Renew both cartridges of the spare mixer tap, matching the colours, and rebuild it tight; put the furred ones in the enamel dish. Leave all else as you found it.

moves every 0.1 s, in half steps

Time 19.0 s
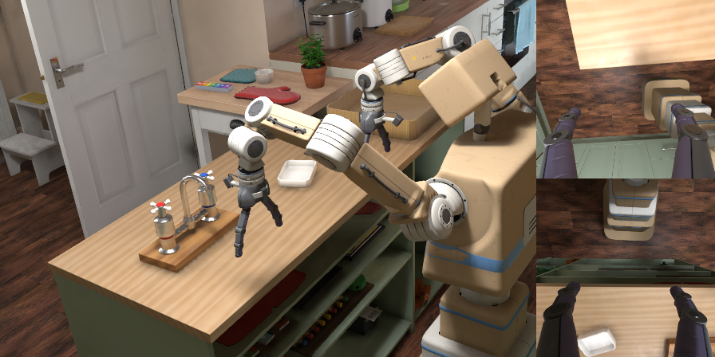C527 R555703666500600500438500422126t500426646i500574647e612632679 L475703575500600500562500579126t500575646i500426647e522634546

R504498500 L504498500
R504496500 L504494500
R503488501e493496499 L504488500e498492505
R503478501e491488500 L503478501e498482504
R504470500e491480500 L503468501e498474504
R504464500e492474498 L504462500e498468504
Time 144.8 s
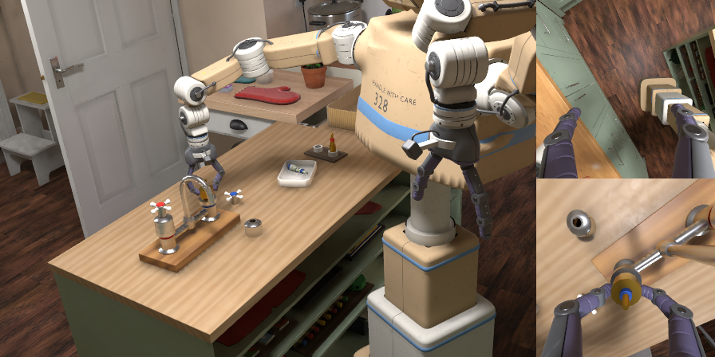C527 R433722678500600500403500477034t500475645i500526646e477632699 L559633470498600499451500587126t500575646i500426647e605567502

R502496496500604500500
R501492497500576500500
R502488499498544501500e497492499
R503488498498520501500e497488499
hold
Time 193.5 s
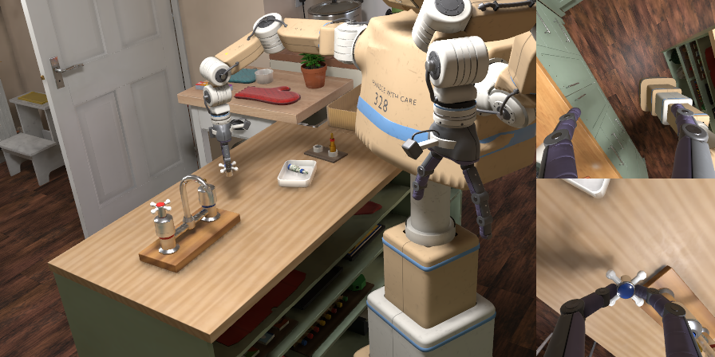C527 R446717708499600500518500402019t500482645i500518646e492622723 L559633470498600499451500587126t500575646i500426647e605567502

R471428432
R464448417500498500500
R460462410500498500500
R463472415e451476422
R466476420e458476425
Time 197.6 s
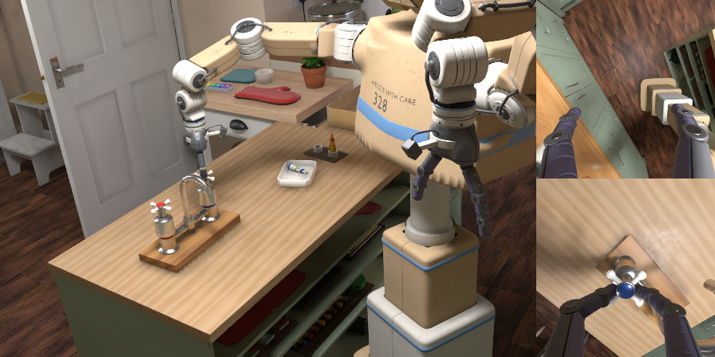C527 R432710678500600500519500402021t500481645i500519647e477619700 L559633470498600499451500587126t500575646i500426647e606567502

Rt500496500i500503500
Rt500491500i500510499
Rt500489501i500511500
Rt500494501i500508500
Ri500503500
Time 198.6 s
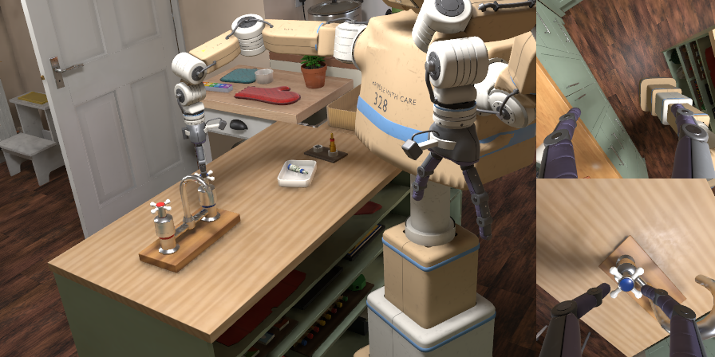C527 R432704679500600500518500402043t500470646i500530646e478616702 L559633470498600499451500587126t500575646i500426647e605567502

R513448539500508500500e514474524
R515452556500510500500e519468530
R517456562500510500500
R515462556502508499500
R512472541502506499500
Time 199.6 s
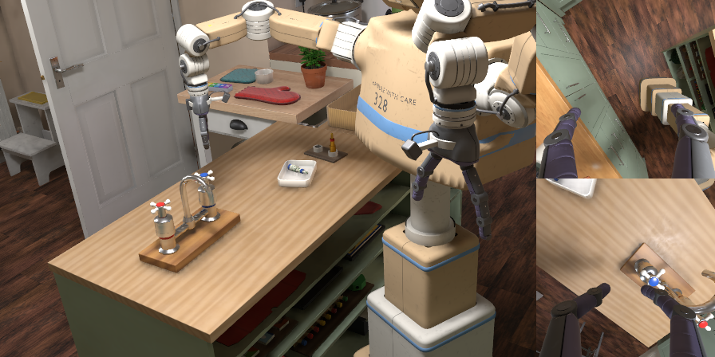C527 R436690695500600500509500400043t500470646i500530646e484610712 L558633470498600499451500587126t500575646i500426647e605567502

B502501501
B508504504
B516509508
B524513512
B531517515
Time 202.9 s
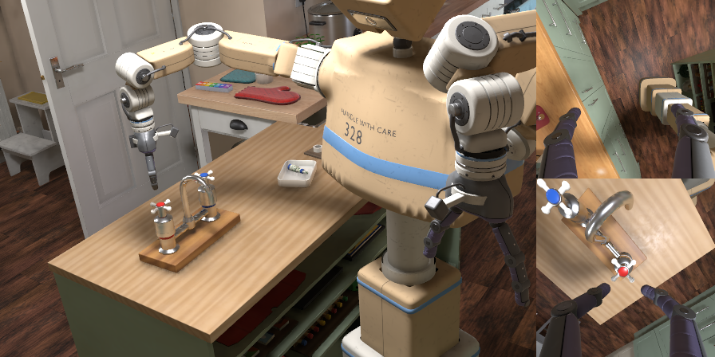C527 R406690637500600500522500402043t500470646i500530646e452610661 L557633430498600498440500580126t500575646i500426647e599567468

hold
hold
R503508501
R504524502500502500500
R506544506
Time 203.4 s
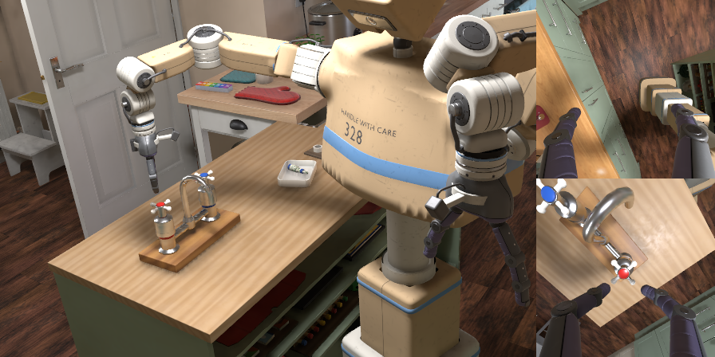C527 R406694638500600500521500402043t500470646i500530646e452611661 L557633430498600498440500580126t500575646i500426647e599567468

R507556508500504500500
R506558506
R505556504
R504546502
R504530502
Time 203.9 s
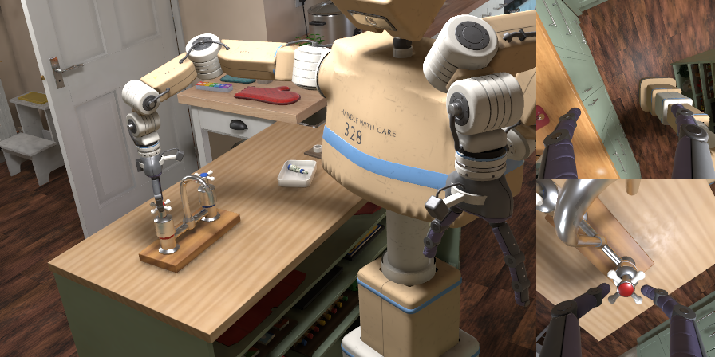C527 R406709639500600500519500402043t500470646i500530646e451617661 L557633430498600498440500580126t500575646i500426647e599567468

R504514500
hold
hold
hold
Rt500505500i500495500
hold
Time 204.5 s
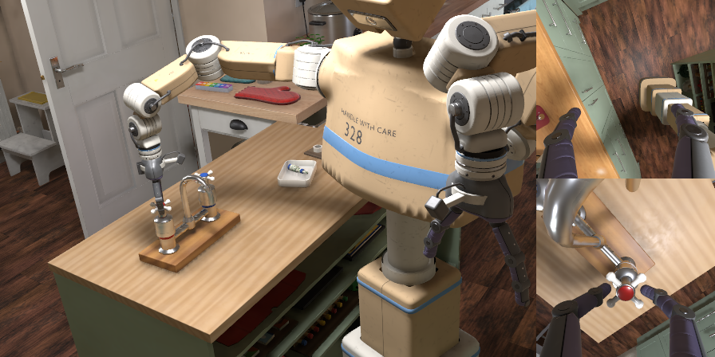C527 R406711639500600500519500402039t500472646i500528646e451618661 L557633430498600498440500580126t500575646i500426647e599567468

Rt500505500
Rt500505500i500496500
Rt500505500i500496500
Rt500505500i500496500
Rt500505500i500496500
Rt500500499i500496500
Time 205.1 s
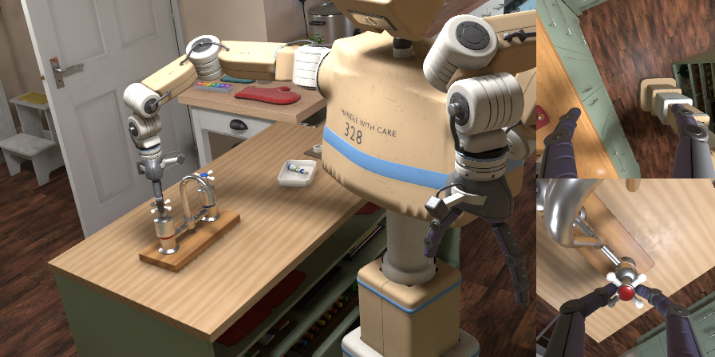C527 R406711639500600500519500402025t500480646i500521646e451618661 L557633430498600498440500580126t500575646i500426647e599567468

Rt500499499i500496500
Rt500515494i500480492
Rt500530486i500462479
Rt500539477i500451464
R503492501
R504482500
R503470498t500536478i500451464
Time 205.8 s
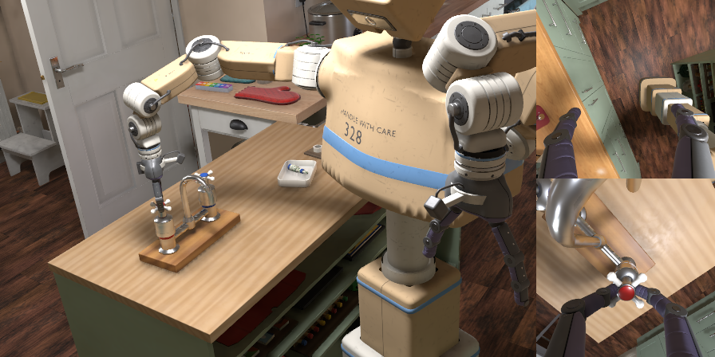C527 R406710639500600500519500402020t500483645i500519646e451618661 L556633430499600498440500580126t500575646i500426647e599567468

R503460498
R504458500
R504460500
R504470500
hold
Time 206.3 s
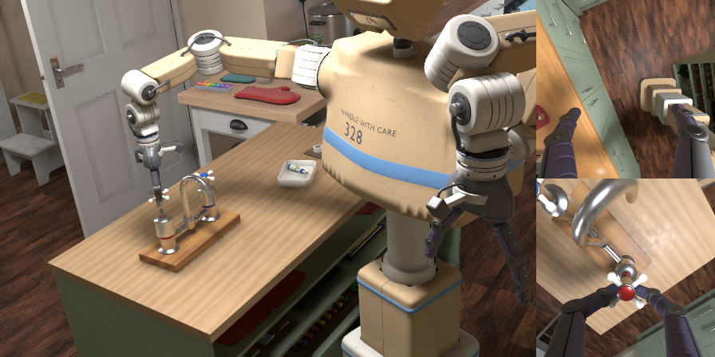C527 R407702639500600500519500402020t500483645i500519646e452615662 L557633430498600498440500580126t500575646i500426647e599567468

R502494499
hold
hold
R506484494500502500500
R508478486
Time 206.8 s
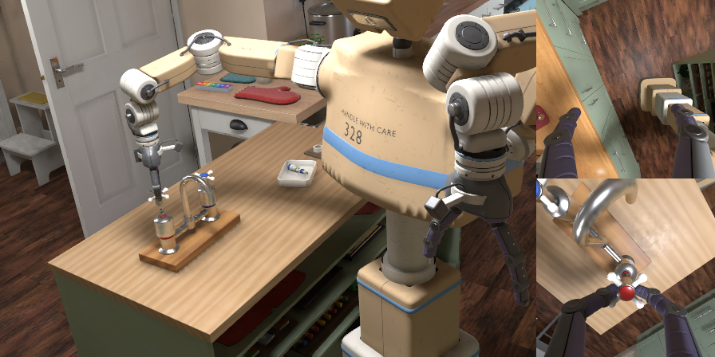C527 R407701638500600500519500402020t500483645i500519646e452615662 L557633430498600498440500580126t500575646i500426647e599567468

R513504463
R519542441
R522566425e478518457
R523572423
R526574421
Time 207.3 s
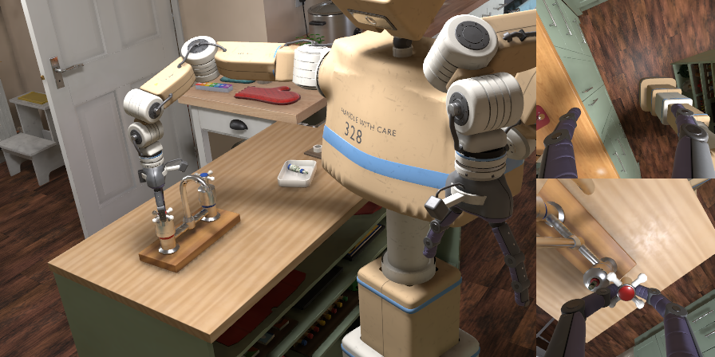C527 R410712623500600501519501402020t500483645i500519646e448618654 L557633430499600498440500580126t500575646i500426647e599566468

R526574421
R525572422
R525574422
R522572433
R516566452
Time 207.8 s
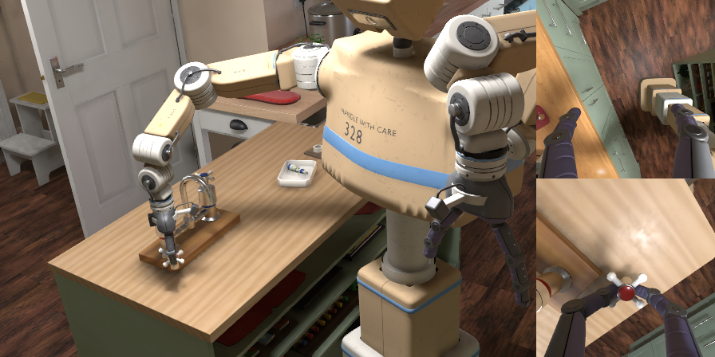C527 R416732603501600501519501402019t500483645i500519646e444630637 L557633430498600498440500580126t500575646i500426647e599566468

R509558472
R504546491
R503534498
R503522501
R502512503
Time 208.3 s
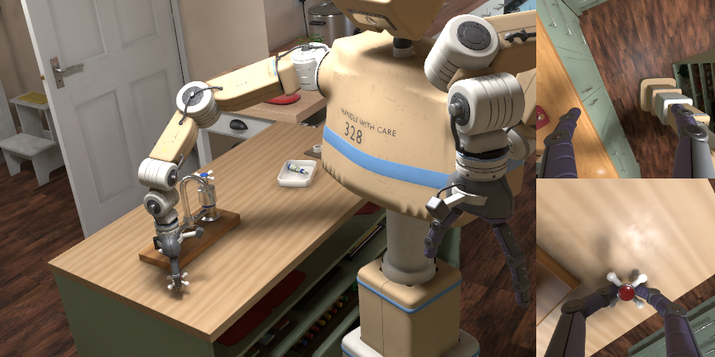C527 R418745599501600500519500402019t500483645i500519646e446638629 L557633430498600498440500580126t500575646i500426647e599566468

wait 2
R503496501
R503498501t500528485i500459475
Rt500510496i500484494
Rt500499500i500501500
Rt500497500i500503500
Rt500496500i500504500
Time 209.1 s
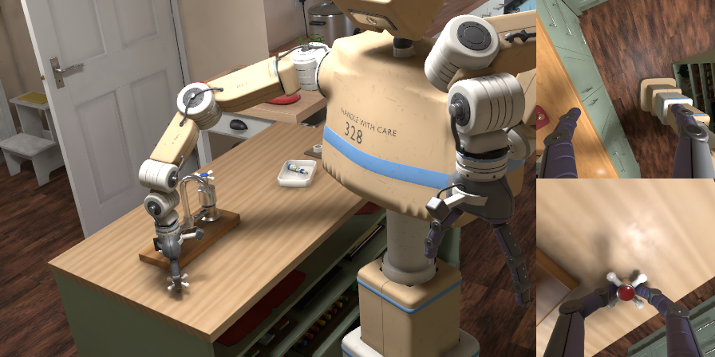C527 R417746599500600500519500402026t500480645i500522646e446639629 L557633430498600499440500580126t500575646i500426647e599566468

Rt500482500i500517500
Rt500477500i500522500
Rt500483500i500517500
Ri500508500
hold
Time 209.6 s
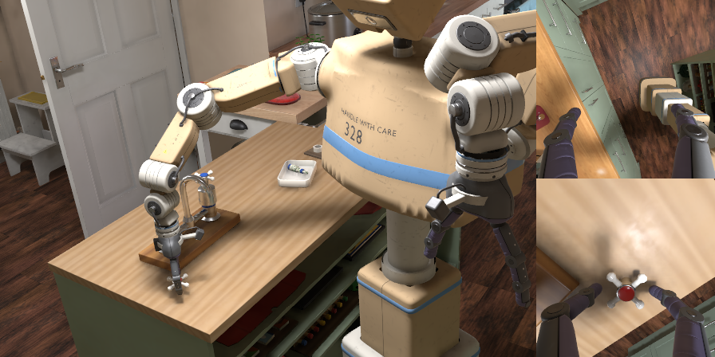C527 R417746599500600500519500402067t500458645i500542646e446639629 L557633430498600499440500580126t500575646i500426647e599566468

R503494501
R503484501
R501470502
R500444504500504500500e492462514
R500422509500510500500e493444525
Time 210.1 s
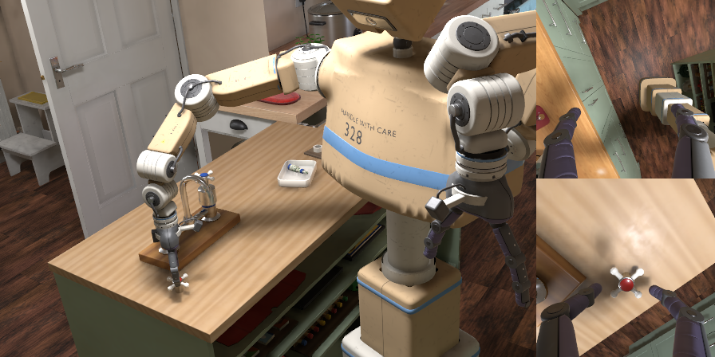C527 R417737599500600500517500401068t500458646i500542646e445634632 L557633430498600499440500580126t500575646i500426647e599567468

R498412524500514500500e497444539
R492408539500516500500
R487420558500516500500
R484430573502518499500
R480438583501518497500
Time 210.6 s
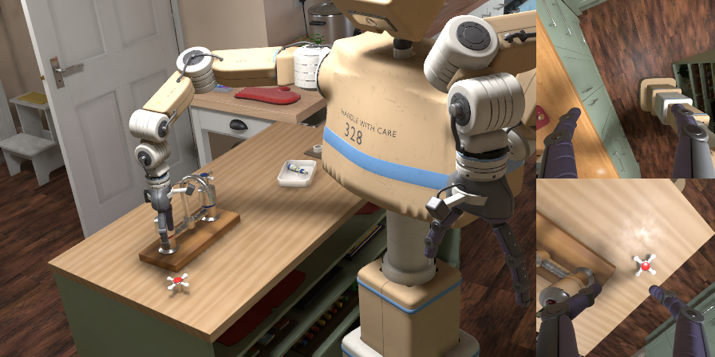C527 R414717613500600500501500400068t500458646i500542646e446622647 L557633430498600499440500580126t500575646i500426647e599567468

R480444583499516498500
R479446585500514500500
R481448584502516499500
R483456579502516499500
R486470568503514501500
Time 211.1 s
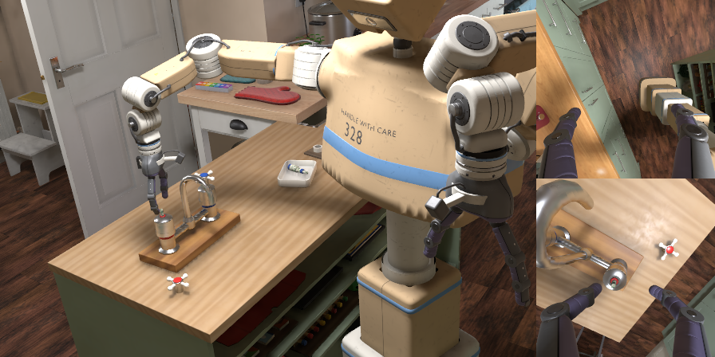C527 R408704635500600499487499401068t500458646i500542646e451617660 L557633430498600499440500580126t500575646i500426647e599567468

R491494542503512501500
R498512517
R502512503500504500500
hold
hold
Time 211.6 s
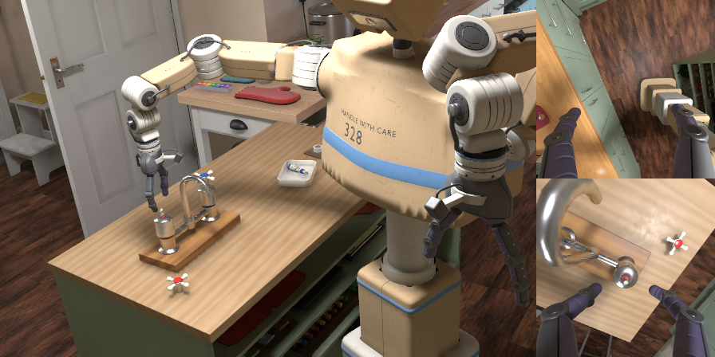C527 R407706639500600500482500402068t500458646i500542646e451618662 L557633430498600498440500580126t500575646i500426647e599567468

hold
R503508501
R503522501
R502538499
R502548499
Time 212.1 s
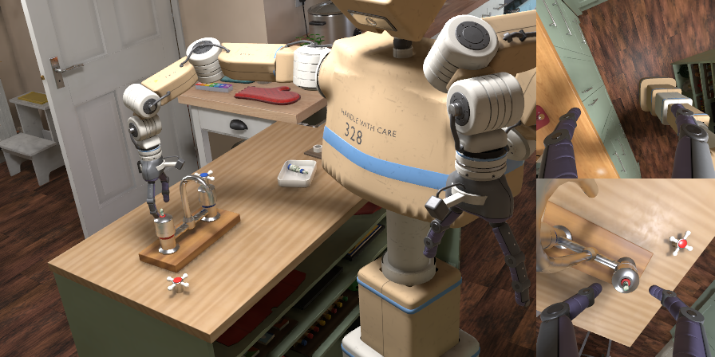C527 R406712639500600500482500402068t500458646i500542646e451620661 L557633430498600498440500580126t500575646i500426647e599567468

R503552501
R504552500e492518482
R504542500
R503528501
R503512501
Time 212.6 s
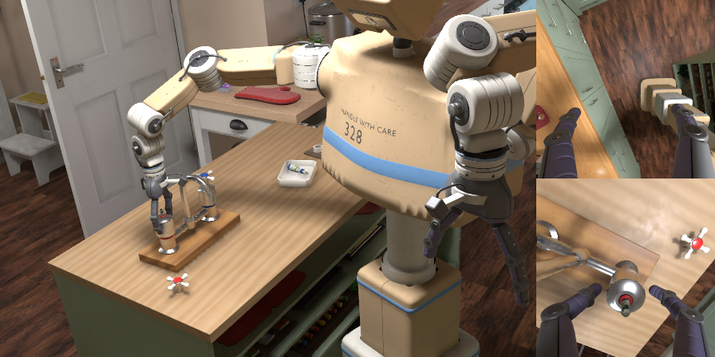C527 R406724639500600500482500402068t500458646i500542646e449625657 L557633430498600498440500580126t500575646i500426647e599567468

R503502501
hold
hold
Rt500505500i500495500
hold
Rt500505500i500495500
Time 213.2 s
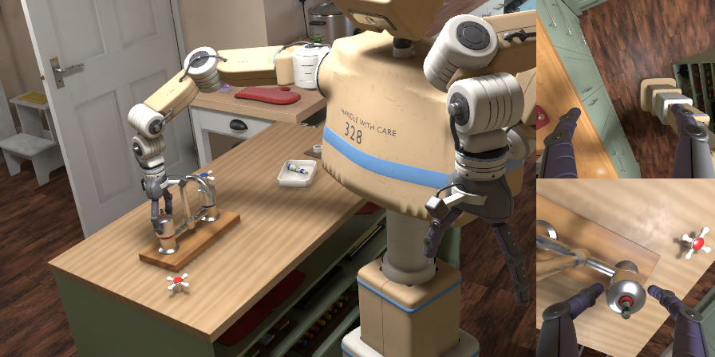C527 R406724639500600500482500402061t500461646i500539646e449625657 L557633430498600498440500580126t500575646i500426647e599567468

Rt500505500i500495500
Ri500495500
Rt500504500i500495500
Rt500504500i500495500
Rt500504500i500495500
Rt500501500i500497499
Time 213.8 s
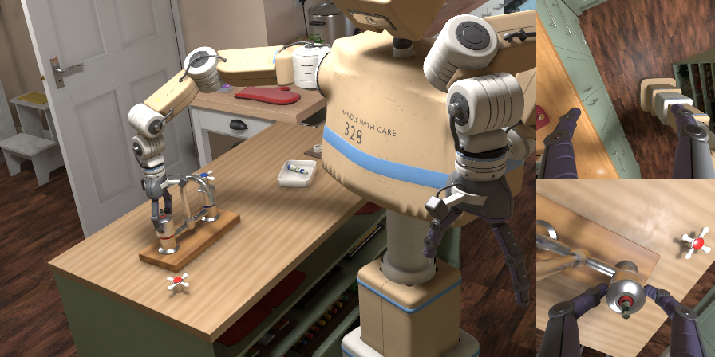C527 R406724639500600500482500402049t500467646i500533647e449625657 L557633430498600498440500580126t500575646i500426647e599567468

Rt500506499i500489498
Rt500511497i500482495
Rt500513497i500480495
R504494500t500514497i500480495
R504486500t500514497
R502474499
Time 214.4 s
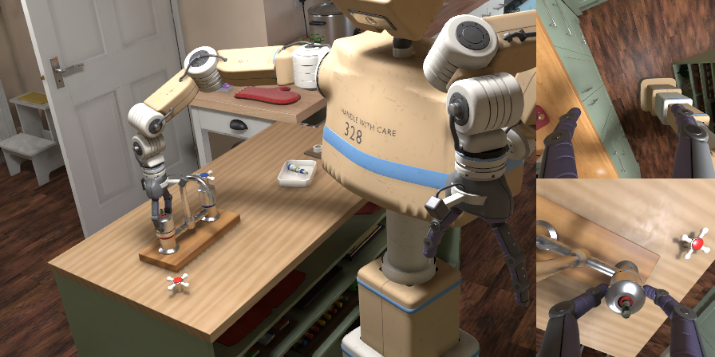C527 R407724639500600500482500402046t500468646i500531646e449625658 L557633430498600498440500580126t500575646i500426647e599567468

R502460499
R503446498
R504436500
R503430501
R503440501
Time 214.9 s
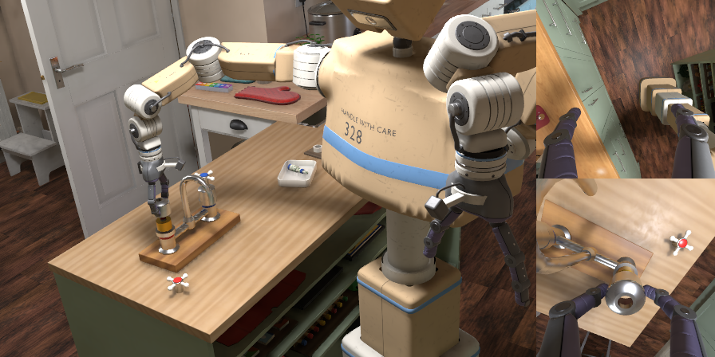C527 R406710639500600500482499402046t500468646i500531646e451619661 L557633430498600498440500580126t500575646i500426647e599567468

R504458500
R504476500
hold
hold
hold
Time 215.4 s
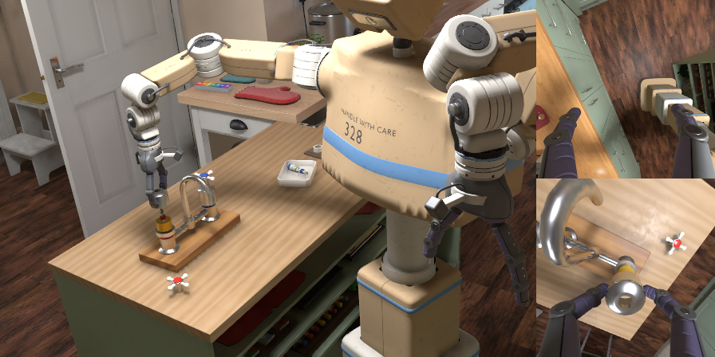C527 R407705639500600500482500402046t500468646i500531646e451617662 L557633430498600498440500580126t500575646i500426647e599567468

R507484496501498502500
R513476490501496502500
R530500476500494500500
R547532462500492500500
R558554451500492500500
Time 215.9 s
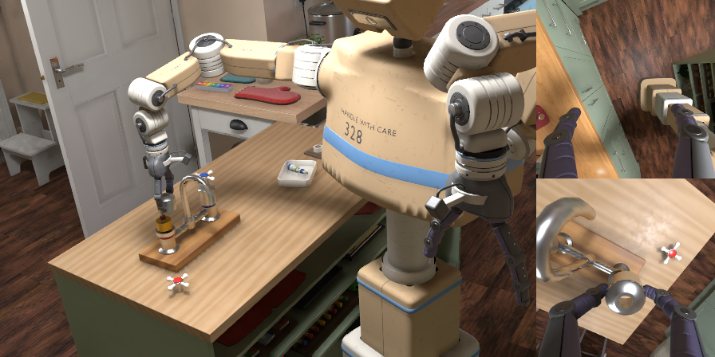C527 R413707633499600501487500401046t500468646i500531646e452618664 L557633430498600498440500580126t500575646i500426647e599567468

R562564447500492500500
R565568445499492498500e488520479
R565570445499492498500e488524470
R558572451498492501500e486526467
R551582460498492501500
